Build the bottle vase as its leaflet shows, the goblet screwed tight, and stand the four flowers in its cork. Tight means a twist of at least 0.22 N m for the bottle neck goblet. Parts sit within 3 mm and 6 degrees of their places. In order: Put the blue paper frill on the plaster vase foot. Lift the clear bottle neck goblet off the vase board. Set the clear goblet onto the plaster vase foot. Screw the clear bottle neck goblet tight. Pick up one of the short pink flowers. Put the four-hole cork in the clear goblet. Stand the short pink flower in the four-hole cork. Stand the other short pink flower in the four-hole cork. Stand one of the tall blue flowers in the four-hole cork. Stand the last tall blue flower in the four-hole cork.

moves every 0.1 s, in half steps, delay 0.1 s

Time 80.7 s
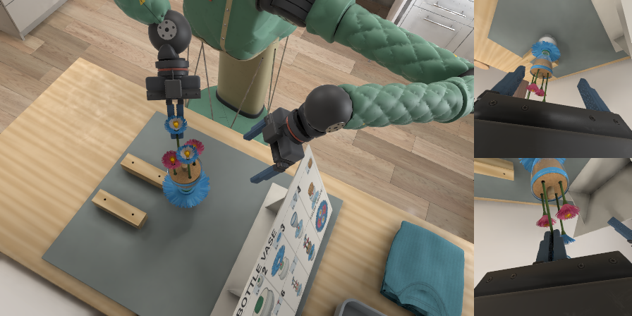C562 R479667350509563423599500512005e388583472 L520675344443582492513500401100e663661396

R500508500
R500508504
R498508504
R498508504
R498508504
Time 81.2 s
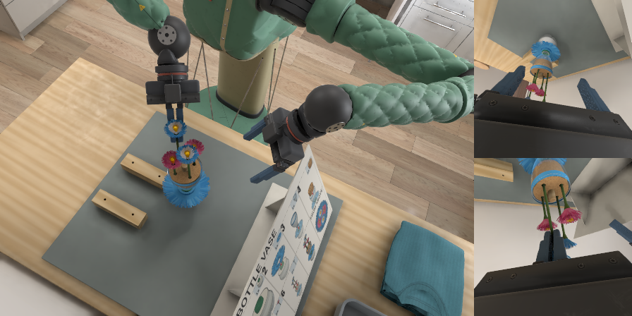C562 R479670350510563423599500512005e387584471 L520675344443582492513500401100e663661396

R500508504e507508484
R500508504e507508484
R500508504e505510484
R500506502
R500502502
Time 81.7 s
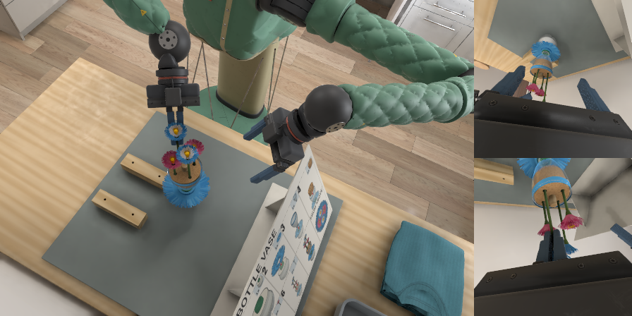C562 R479673350510563423599500512005e387586469 L520675344443582492513500401100e663661396

hold
hold
R498496504500500500510
R498496504500500500508
hold
hold
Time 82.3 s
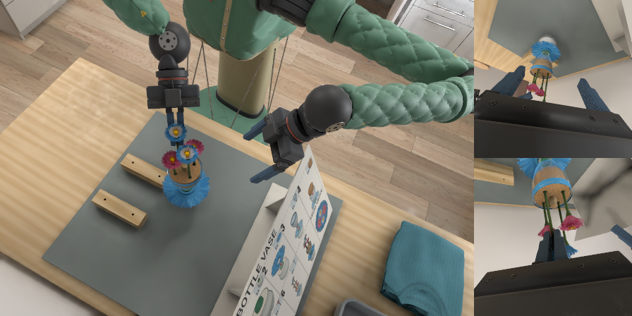C562 R479673350510563423599500512013e387586469 L520675344443582492513500401100e663661396

hold
R499490512
R497478526
R496468538
R494464544e495482526
